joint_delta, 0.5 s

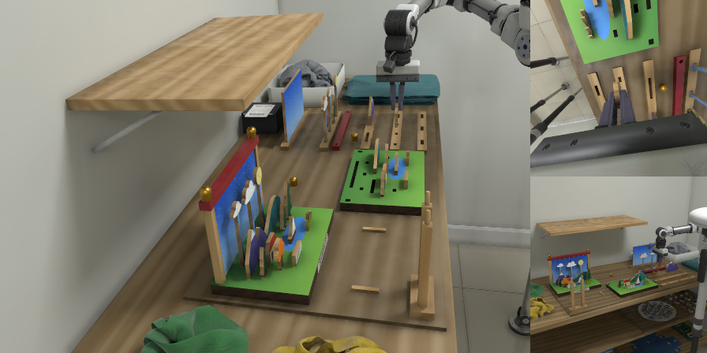R joints 56 108 -84 130 -73 83 -18, 595 72 146, 0 0 -100, 100 3 0, 7. Torso joints 631. Base. Camera 514 1434 635, 30 -84 -45, -95 -29 -9

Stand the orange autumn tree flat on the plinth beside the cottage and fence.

R295496510430508529640493
